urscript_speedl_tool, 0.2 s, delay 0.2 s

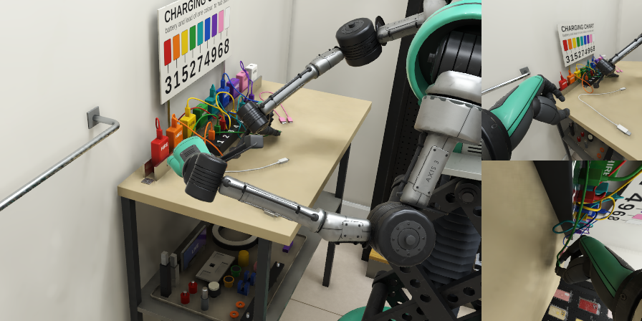R 119 719 1422, 69 57 46, -55 -1 83, 0, tips 14 37 124, 15 59 126, 6 44 67, -9 40 59, -21 39 53. L -46 582 975, 19 78 59, 54 42 -73, 8, tips 15 -31 125, 15 -64 125, 6 -44 74, -10 -40 66, -21 -39 60. Base. Camera 744, 2 50 87, 100 -4 0

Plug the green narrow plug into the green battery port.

speedl(in_tool([-0.005, 0.001, -0.001, 0.00, 0.00, 0.00]), a=5) # right
rq_move(255) # right
set_thumb([0.003, 0.005, -0.005]) # right
set_index([0.000, 0.006, 0.001]) # right
set_middle([0.000, 0.005, -0.004]) # right
set_ring([0.000, 0.000, 0.000]) # right
set_little([-0.002, 0.005, -0.003]) # right
speedl(in_tool([0.000, 0.000, 0.000, 0.00, 0.00, 0.00]), a=5) # left
rq_move(234) # left
set_thumb([0.000, 0.000, 0.000]) # left
set_index([0.000, 0.000, 0.000]) # left
set_middle([0.000, 0.000, 0.000]) # left
set_ring([0.000, 0.000, 0.000]) # left
set_little([0.000, 0.000, 0.000]) # left
set_base([0.000, 0.000, 0.00])
